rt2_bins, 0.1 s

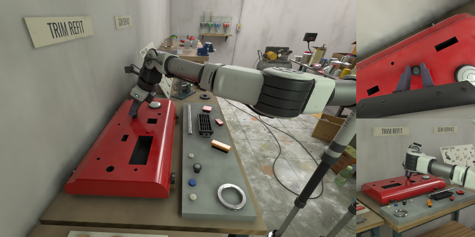R 964 -104 948, 46 -8 -88, -18 -98 0, 23. Base. Camera 752 481 1275, 6 -86 -51, -100 -8 3

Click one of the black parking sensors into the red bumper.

0 128 128 128 128 128 128 254 128 128 128
